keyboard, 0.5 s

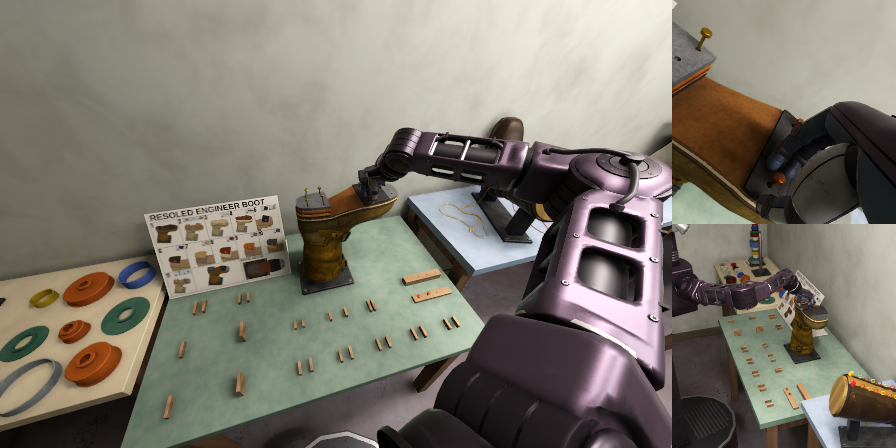R 89 338 505, -1 100 6, -26 -6 96, 21, tips 13 22 104, 20 54 105, 5 56 105, -8 34 54, -18 34 48. Base. Camera 682, 0 65 76, 100 0 0

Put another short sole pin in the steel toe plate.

> d1 r28 s1 x3 thumb 0 1 0 middle 1 0 0 little 1 -1 2
